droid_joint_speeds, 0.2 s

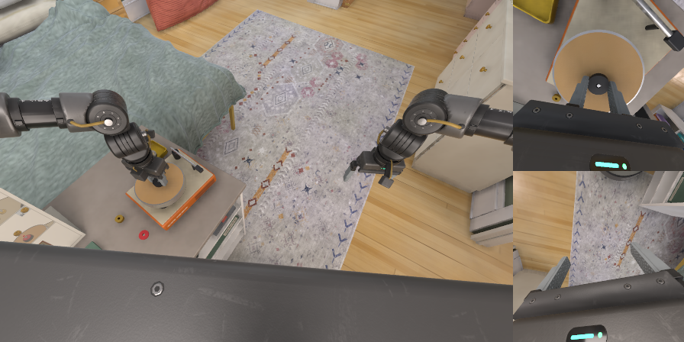R joints 78 44 -102 100 -70 -12 145, 482 -299 135, 1 -1 -100, 0 100 -1, 110. L joints 78 51 -107 110 -69 -16 -45, 429 371 113, 0 0 -100, -21 -98 0, 35. Torso joints 852. Base. Camera 117 37 753, 51 2 -86, 8 -100 2

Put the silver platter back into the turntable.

[0.00, 0.00, 0.00, 0.00, 0.00, 0.00, 0.00, 0.00, -0.09, -0.02, -0.01, -0.08, 0.08, -0.05, -0.07, 0.77, 0.000, 0.000, 0.000, 0.00]
